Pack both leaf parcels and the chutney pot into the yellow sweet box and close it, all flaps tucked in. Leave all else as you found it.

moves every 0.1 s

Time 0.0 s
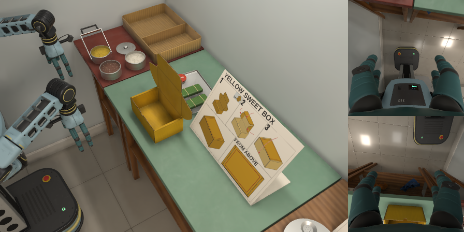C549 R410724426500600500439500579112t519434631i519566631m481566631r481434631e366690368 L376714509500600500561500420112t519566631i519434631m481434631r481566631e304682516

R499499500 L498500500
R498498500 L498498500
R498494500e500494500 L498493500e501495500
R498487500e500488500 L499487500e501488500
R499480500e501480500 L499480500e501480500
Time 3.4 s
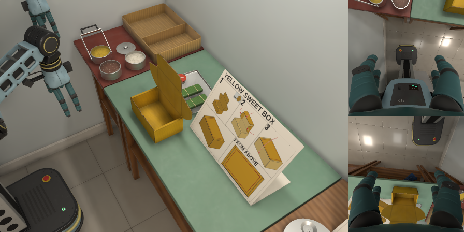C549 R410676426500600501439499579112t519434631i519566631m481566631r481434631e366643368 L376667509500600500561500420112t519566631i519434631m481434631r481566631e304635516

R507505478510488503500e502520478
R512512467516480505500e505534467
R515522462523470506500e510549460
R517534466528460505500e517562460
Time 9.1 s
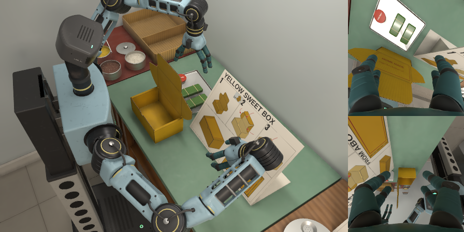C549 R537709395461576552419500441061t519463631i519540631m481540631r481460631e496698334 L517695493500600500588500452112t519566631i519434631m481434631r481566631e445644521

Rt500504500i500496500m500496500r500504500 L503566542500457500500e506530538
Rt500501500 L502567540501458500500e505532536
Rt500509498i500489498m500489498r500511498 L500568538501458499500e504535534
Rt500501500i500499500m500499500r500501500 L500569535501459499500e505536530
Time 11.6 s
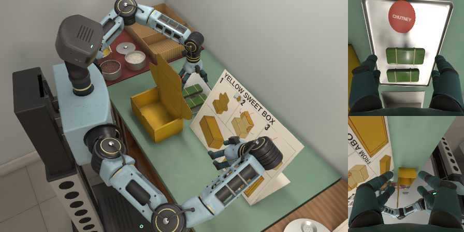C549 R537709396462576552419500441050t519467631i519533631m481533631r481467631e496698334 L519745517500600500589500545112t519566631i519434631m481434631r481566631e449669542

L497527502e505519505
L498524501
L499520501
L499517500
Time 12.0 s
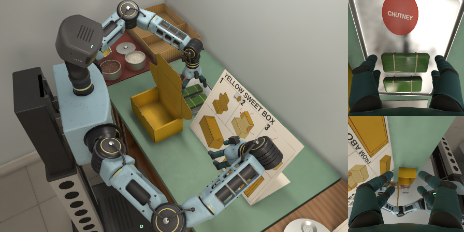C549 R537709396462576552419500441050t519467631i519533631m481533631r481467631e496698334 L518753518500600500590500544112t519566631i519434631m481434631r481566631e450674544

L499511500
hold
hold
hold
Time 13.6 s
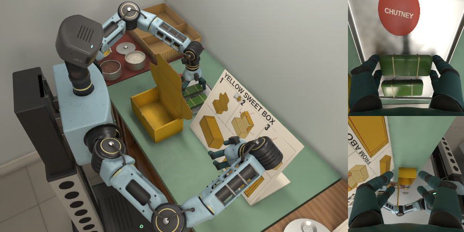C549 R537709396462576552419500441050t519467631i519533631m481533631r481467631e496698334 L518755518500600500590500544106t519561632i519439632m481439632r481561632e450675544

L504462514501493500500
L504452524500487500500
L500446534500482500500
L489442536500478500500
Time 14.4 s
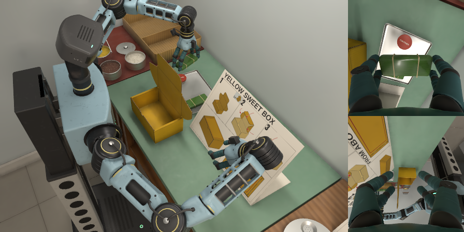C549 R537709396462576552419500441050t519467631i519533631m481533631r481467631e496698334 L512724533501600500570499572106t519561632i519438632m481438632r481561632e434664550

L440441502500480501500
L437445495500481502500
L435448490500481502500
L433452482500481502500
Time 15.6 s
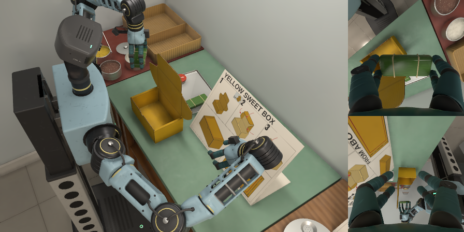C549 R537709396462576552419500441050t519467631i519533631m481533631r481467631e496699335 L463698503501600502504498600106t519561632i519438632m481438632r481561632e408659553

L515554441498486501500
L522557445498488501500e551473470
L526559448498489500500e556475464
L526556454498490499500
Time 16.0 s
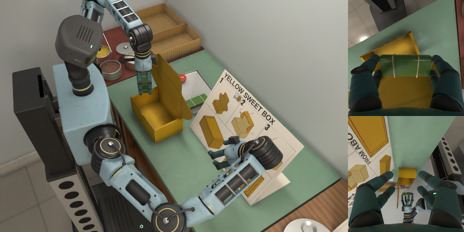C549 R537709396462576552419500441050t519467631i519533631m481533631r481467631e496698335 L468713487499600502491498600106t519561632i519438632m481438632r481561632e424650544

L523549462498492499500
L517536472
L509521484
L503510493
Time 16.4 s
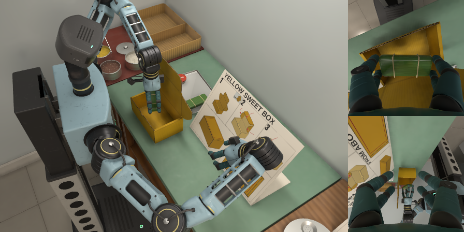C549 R537709396462576552419500441050t519467631i519533631m481533631r481467631e496698334 L476728474499600501482499598106t519561632i519438632m481438632r481561632e437648534

L500504498499499499500
hold
hold
hold
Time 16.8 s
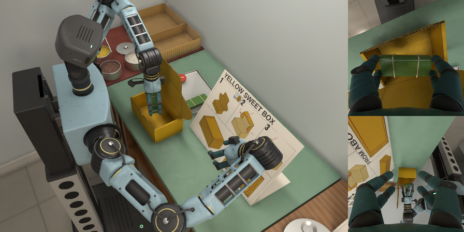C549 R537709396462576552419500441050t519467631i519533631m481533631r481467631e496698334 L477730474499600501481499598106t519561632i519438632m481438632r481561632e438648534

L502506502499500499500
L504514503
L505527504
L504537503
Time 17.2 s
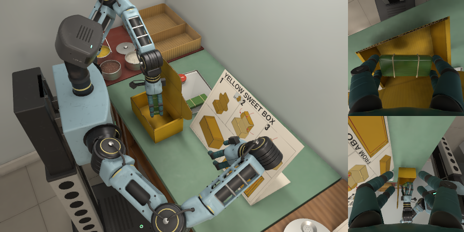C549 R537709396462576552419500441050t519467631i519533631m481533631r481467631e496698334 L478733474500600500481500598106t519561632i519438632m481438632r481561632e440649534

L501545502
L499548501
L498544501
L498538501
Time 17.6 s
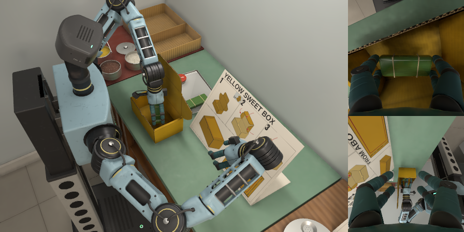C549 R537709396462576552419500441050t519467631i519533631m481533631r481467631e496698334 L479748475500600500481500598106t519561632i519438632m481438632r481561632e447653532

L498528501
L498519500
L498510500
Li500523504m500523504r500479504
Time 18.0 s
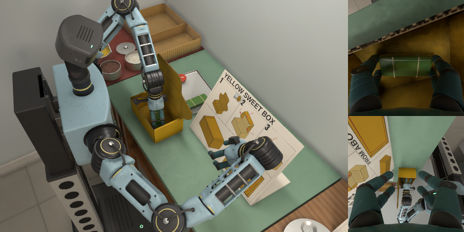C549 R537709396462576552419500441050t519467631i519533631m481533631r481467631e496698334 L479756475500600500481500598106t519561632i519438632m481438632r481561632e451655530

hold
hold
Lt500490502i500517503m500517503r500484503
Lt500497501i500506502m500506502r500495502
Lt500501500i500499500m500499500r500501500
Lt500503500i500497500m500497500r500502500
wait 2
L499499501
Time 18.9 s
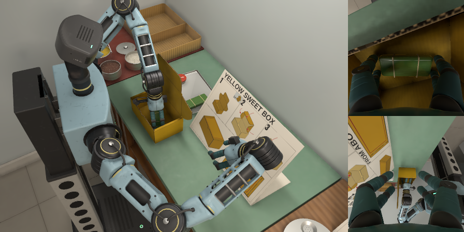C549 R537709396462576552419500441050t519467631i519533631m481533631r481467631e496698334 L479756475500600500481500598112t519564631i519435631m481435631r481564632e451655530

L499492501
L499481501
L498463500t500501500r500501500
L497448501i500499500m500499500r500502500
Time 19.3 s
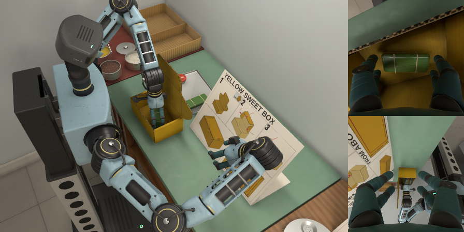C549 R537709396462576552419500441050t519467631i519533631m481533631r481467631e496698334 L479751475500600500481500598112t519564631i519435631m481435631r481564632e448653531

L493436503t500501500
L487430507500501500500t500501500
L480428512500503500500
L474428516
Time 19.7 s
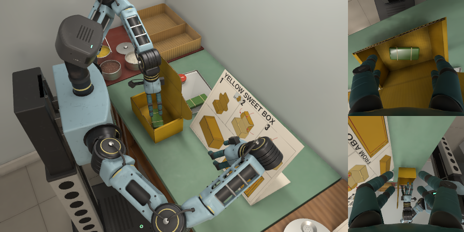C549 R537709396462576552419500441050t519467631i519533631m481533631r481467631e496698334 L476730477501600500482501598112t519566631i519434631m481434631r481566632e435649537

L471428521500504501500
L472429525501505501500
L477429529501507501500e458504516
L483430533501508501500e466505512
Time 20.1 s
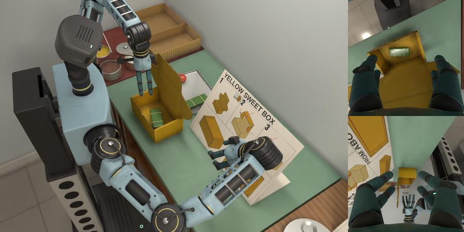C549 R537709396462576552419500441050t519467631i519533631m481533631r481467631e496698334 L468707484502600499487501599112t519566631i519434631m481434631r481566632e419649544

L493432538501509502500e476505509
L504437542501511502500e488504506
L518445547501512501500e500503502
L531455549501514501500e511501499
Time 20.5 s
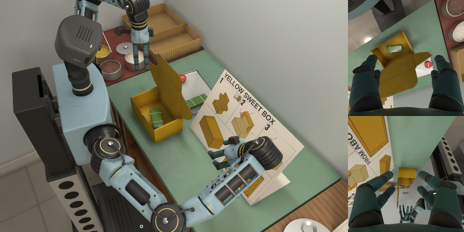C549 R537709396462576552419500441050t519467631i519533631m481533631r481467631e496698335 L467688495501600499497501600112t519566631i519434631m481434631r481566632e413651547

L544469549501516500500e521501497
L554482547501517500500e530500494
L561497543501518500500
L565510539502519500500
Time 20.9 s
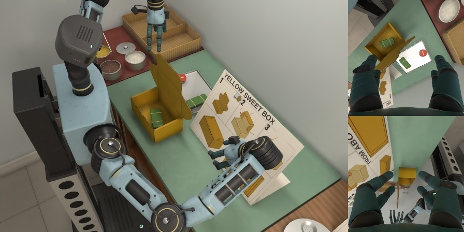C549 R537709396462576552419500441050t519467631i519533631m481533631r481467631e496698335 L484678511500600498517502599112t519566631i519434631m481434631r481566632e421651546

L566523533502520499500
L566533527502520499500
L563542520501521498500
L559549513501521498500
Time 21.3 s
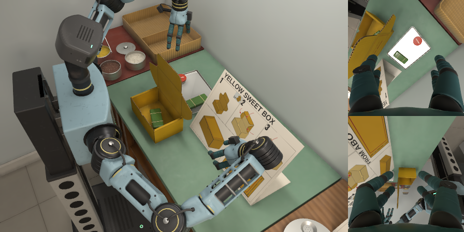C549 R537709396462576552419500441050t519467631i519533631m481533631r481467631e496698334 L506687520499600499538502592112t519566631i519434631m481434631r481566632e436655542

L554557505501522498500
L548562498501522498500e537523488
L540567490501523498500
L532570484501523498500
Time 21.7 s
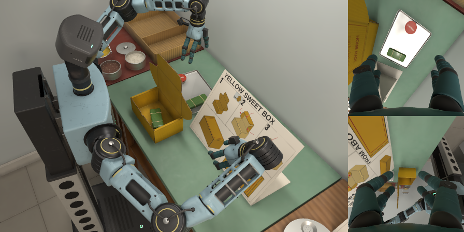C549 R537709396462576552419500441050t519467631i519533631m481533631r481467631e496698334 L522705521499600499560501580112t519566631i519434631m481434631r481566632e448662538

L522572477501523498500
L513572472500522499500
L504571466500522499500
L497568464500521499500
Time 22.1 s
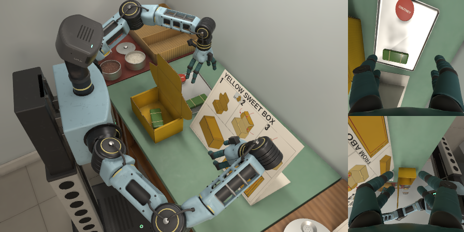C549 R537709396462576552419500441050t519467631i519533631m481533631r481467631e496698334 L528728513499600500577501563112t519566631i519434631m481434631r481566632e455671537

L493560465499518499500
L491549470499514499500
L492532480499509499500
hold
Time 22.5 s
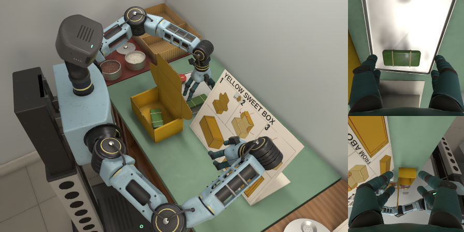C549 R537709396462576552419500441050t519467631i519533631m481533631r481467631e496698334 L526745503500600500587500549112t519566631i519434631m481434631r481566632e458677536

hold
hold
hold
hold
L497507499
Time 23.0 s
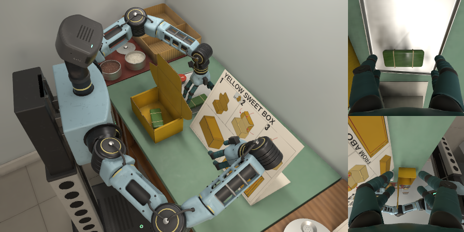C549 R537709396462576552419500441050t519467631i519533631m481533631r481467631e496698334 L526746501500600500588500548112t519566631i519434631m481434631r481566632e459677536

L495514497501500500500e502503498
L494520497e503503497
L495522498e503506498
L497521499
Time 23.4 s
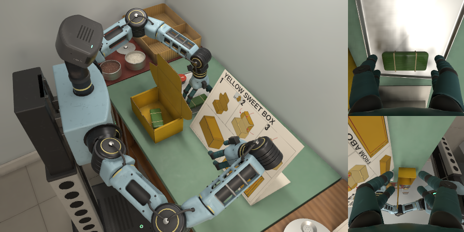C549 R537709396462576552419500441050t519467631i519533631m481533631r481467631e496698334 L525752501500600500588500548112t519566631i519434631m481434631r481566632e459678536

L498518500
L498512501
hold
L499502500
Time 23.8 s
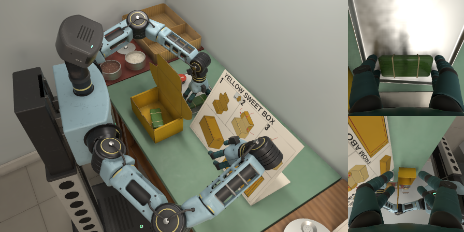C549 R537709396462576552419500441050t519467631i519533631m481533631r481467631e496698334 L525757501500600501588500548112t519566631i519434631m481434631r481566632e460680536

hold
L499500500
hold
Lt500495500i500505500m500505500r500495500
hold
Li500503500r500498500
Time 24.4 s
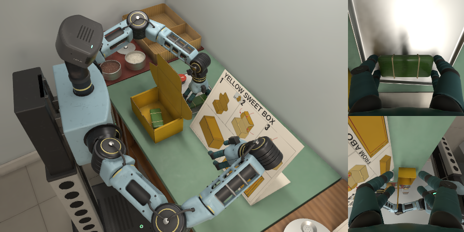C549 R537709396462576552419500441050t519467631i519533631m481533631r481467631e496698334 L525757500500600501588500548111t519563631i519436631m481436631r481564631e460681536

Lt500499501i500504502m500504502r500497502
Lt500493503i500513504m500513504r500488504
Lt500487504i500522505m500521505r500478505
L498498501t500486504i500522505m500522505r500477505
L499492501
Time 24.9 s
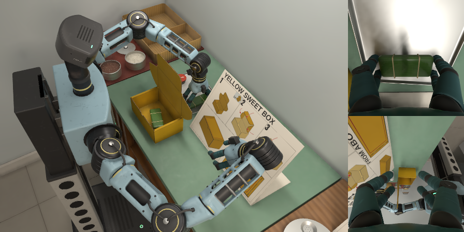C549 R537709396462576552419500441050t519467631i519533631m481533631r481467631e496698334 L525757500500600501588500548108t519562632i519438632m481438632r481563632e460680536

L499482501t500487503
L499465503500498500500
L498450507500497500500i500522504
L497437512500495500500
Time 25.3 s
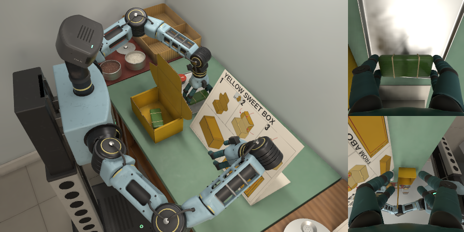C549 R537709396462576552419500441050t519467631i519533631m481533631r481467631e496698334 L525748501500600501587500549108t519561632i519437632m481438632r481562632e458677536

L495429516500493500500
L493425518500491500500
L490424518500489500500
L486424516499488500500e483471499
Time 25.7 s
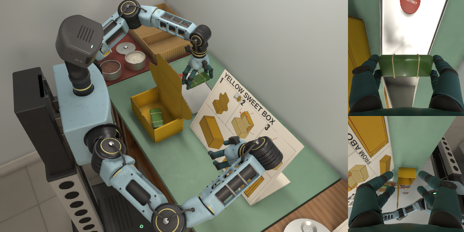C549 R537709396462576552419500441050t519467631i519533631m481533631r481467631e496698334 L524728506500600500583499555108t519562632i519438632m481438632r481562632e453668538

L482424514500488501500
L477424511500487501500
L472425507500486501500
L466428503500485500500
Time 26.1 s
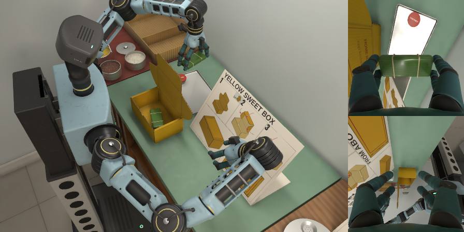C549 R537709396462576552419500441050t519467631i519533631m481533631r481467631e496699334 L517701510500600500573500568108t519562632i519438632m481438632r481562632e446659538

L460431499500484500500
L453437493500483500500
L447443487500482501500
L441453481500481501500e467478501
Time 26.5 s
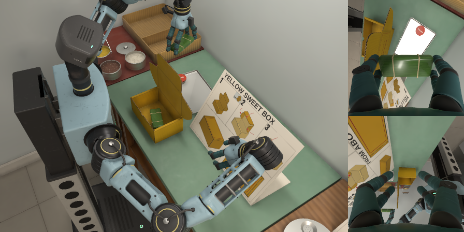C549 R537709396462576552419500441050t519467631i519533631m481533631r481467631e496699334 L506682509501600500562499579108t519562632i519438632m481438632r481562632e437652538

L438463475500479501500e465481501
L435477469500478501500e464485503
L435492464499477501500e465489504
L439509461499477501500e468493505
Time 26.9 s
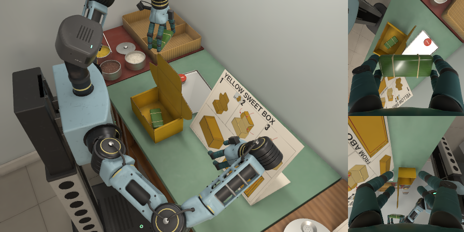C549 R537709396462576552419500441050t519467631i519533631m481533631r481467631e496698334 L484671499502600501539499592108t519562632i519438632m481438632r481562632e425646539

L445525460499477501500e473495504
L455541461499478502500e481498503
L466553462499479502500e489498501
L478562466499480502500
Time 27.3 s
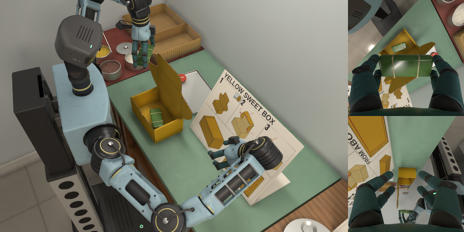C549 R537709396462576552419500441050t519467631i519533631m481533631r481467631e496698335 L469682486501600501516498599108t519562632i519438632m481438632r481562632e418645540

L489568471498481501500
L499572476498483501500
L507574481498485500500
L515574485499486500500
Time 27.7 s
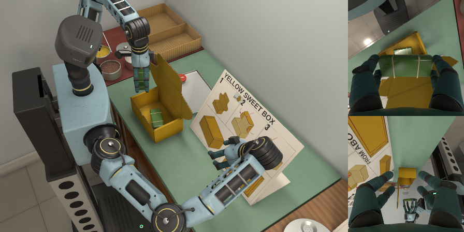C549 R537709396462576552419500441050t519467631i519533631m481533631r481467631e496698335 L468704477500600501496499600108t519562632i519438632m481438632r481562632e422644538

L519571489499488500500e535500484
L520563492499490499500
L517551494499492499500
L511533497
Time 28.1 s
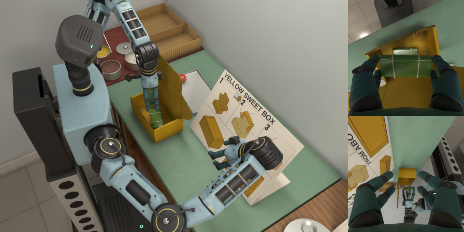C549 R537709396462576552419500441050t519467631i519533631m481533631r481467631e496698335 L475725474499600501484499599108t519562632i519438632m481438632r481562632e433644533

L505518499499497499500
hold
hold
hold
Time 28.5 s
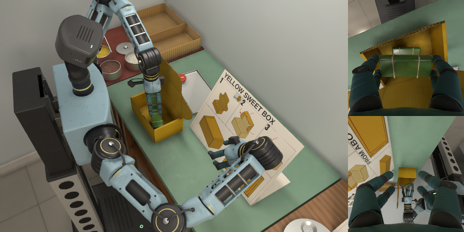C549 R537709396462576552419500441050t519467631i519533631m481533631r481467631e496698334 L476730474500600500481500598108t519562632i519438632m481438632r481562632e436645532

hold
L502507502
L505517504
L505531504
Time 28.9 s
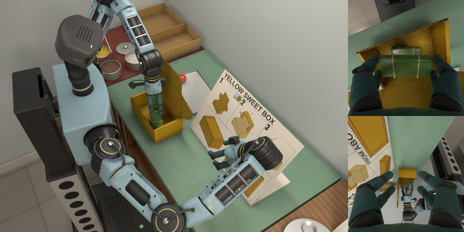C549 R537709396462576552419500441050t519467631i519533631m481533631r481467631e496698334 L478733474500600500481500598108t519562632i519438632m481438632r481562632e437645531

L504542503
L501546502
L499543501
L498533501500501499500
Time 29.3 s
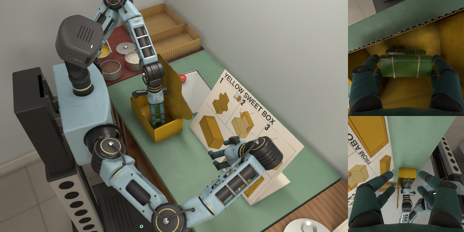C549 R537709396462576552419500441050t519467631i519533631m481533631r481467631e496698334 L479747475500600500481500598108t519562632i519438632m481438632r481562632e444648529

L498522501
L498512501
hold
hold
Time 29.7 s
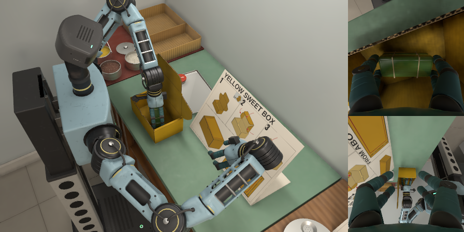C549 R537709396462576552419500441050t519467631i519533631m481533631r481467631e496698334 L478752475500600500482500598108t519562632i519438632m481438632r481562632e447650527

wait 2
Lt500494502i500511503m500510503r500489503
Lt500499500i500500501m500499500r500499500
L499496500t500501500i500499500r500501500
L499490500t500501500
L499478501
